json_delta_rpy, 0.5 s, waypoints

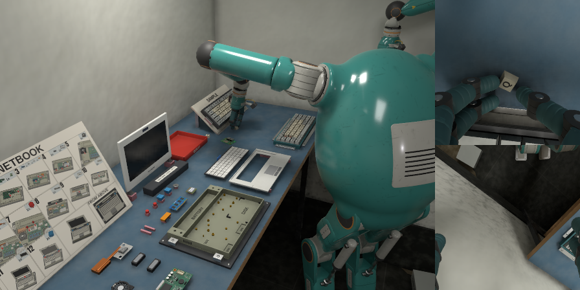R 290 -231 263, 0 0 -100, 0 100 0, 126, tips 0 -75 146, 12 74 147, -12 74 147. L 498 324 22, 14 9 -99, -78 63 -5, 16, tips 0 17 145, 12 -16 146, -12 -16 147. Base. Camera -949 759 710, 86 -21 -46, -25 -97 -2

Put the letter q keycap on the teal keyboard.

{"right": {"position": {"x": 0.0, "y": -0.1, "z": 0.0}}, "left": {"position": {"x": -0.1, "y": -1.2, "z": -6.9}, "rotation": {"roll": 0.0, "pitch": -0.1, "yaw": 0.0}, "grip": 0.01, "thumb": {"thumb_x": 0.0, "thumb_y": -6.4, "thumb_z": 0.1}, "index": {"index_x": 0.0, "index_y": 5.9, "index_z": 0.2}, "middle": {"middle_x": 0.0, "middle_y": 10.9, "middle_z": 0.1}}}
